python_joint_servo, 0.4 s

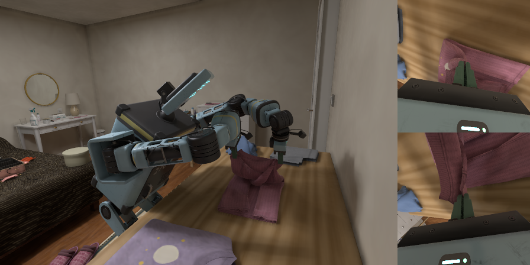R joints 131 -6 -83 90 -83 78 -84, 396 181 959, 0 32 -95, 0 -95 -32, 2. L joints 147 16 -116 71 107 -95 48, 609 178 960, 0 31 -95, 2 -95 -31, 3. Torso joints 331. Base. Camera 689 -820 1333, -42 87 -24, 90 43 -4
right.servo_j([2.295, -0.098, -1.449, 1.565, -1.443, 1.357, -1.462])
right.gripper.move(0.002)
left.servo_j([2.568, 0.280, -2.032, 1.232, 1.859, -1.653, 0.838])
left.gripper.move(0.003)
torso.move(0.331)
base.move(0.000, 0.000, 0.000)

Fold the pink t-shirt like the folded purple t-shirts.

right.gripper.move(0.000)
left.gripper.move(0.000)
base.move(0.001, -0.055, 0.000)
